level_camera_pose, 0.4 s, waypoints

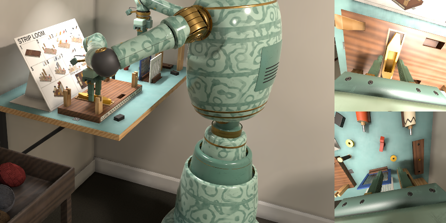R -79 595 2147, 1 100 0, 35 -1 94, 41. L -238 694 1676, -1 100 0, 36 0 93, 43. Base. Camera 741, 3 40 91, 100 -7 0
R480649787501600500535499594041 L441673669499600500536500593043 B500500500

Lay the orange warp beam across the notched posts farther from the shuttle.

L441668669500600500536500593043
